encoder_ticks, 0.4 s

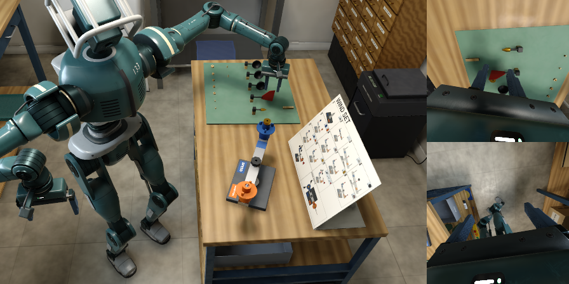R joints 136 101 -112 135 -79 113 -104, 258 -386 265, 0 -1 -100, -62 -78 0, 110. L joints 74 97 -84 87 93 -80 -73, 322 614 142, 2 0 -100, -89 -46 -2, 40. Torso joints 456. Base. Camera 931 -548 1182, -42 53 -74, 76 65 4
3599,3200,774,3581,1146,3330,862,110,2894,3156,1092,3037,3101,1142,1217,40,456,0,0,2048

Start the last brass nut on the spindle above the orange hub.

3598,3200,772,3581,1145,3329,862,110,2865,3154,1005,2878,3166,1240,1373,40,456,0,0,2048
